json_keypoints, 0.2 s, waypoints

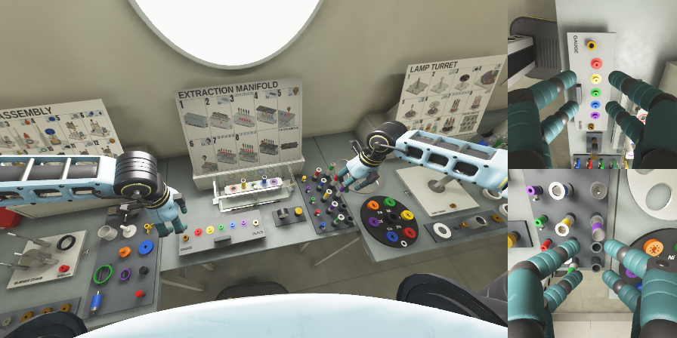R 426 -361 151, -1 0 -100, 11 -99 0, 22, tips 19 -19 131, 19 19 131, -19 19 131, -19 -19 131. L 331 185 205, 0 0 -100, 99 13 0, 31, tips 19 23 131, 19 -23 131, -19 -23 131, -19 23 131. Base. Head -5 55. Camera 124 -8 717, 57 -5 -82, -9 -100 0
{"right": {"points": [427.0, -360.9, 271.5, 423.6, -339.7, 151.5, 428.1, -381.8, 151.4], "thumb": [18.6, -19.2, 131.4], "index": [18.6, 19.4, 131.1], "middle": [-18.6, 18.5, 130.9], "ring": [-18.6, -18.9, 130.9]}, "left": {"points": [331.2, 185.5, 324.9, 356.3, 188.7, 204.9, 306.2, 182.3, 204.8], "thumb": [18.7, 23.4, 130.8], "index": [18.6, -23.3, 131.0], "middle": [-18.6, -22.7, 131.2], "ring": [-18.6, 22.7, 131.0]}, "base": [0.0, 0.0, 0.000], "head": [-0.089, 0.961]}

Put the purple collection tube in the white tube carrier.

{"right": {"points": [424.6, -369.3, 261.1, 421.5, -348.6, 141.0, 426.0, -390.7, 141.1], "thumb": [18.6, -19.3, 131.4], "index": [18.6, 18.7, 131.1], "middle": [-18.6, 18.4, 131.2], "ring": [-18.6, -18.4, 131.1]}, "left": {"points": [331.4, 185.8, 324.7, 356.4, 188.8, 204.7, 306.5, 182.5, 204.7], "thumb": [18.7, 23.3, 130.8], "index": [18.6, -23.1, 130.9], "middle": [-18.6, -22.8, 131.1], "ring": [-18.6, 22.5, 131.0]}, "base": [-0.2, 0.1, 0.000], "head": [-0.092, 0.960]}
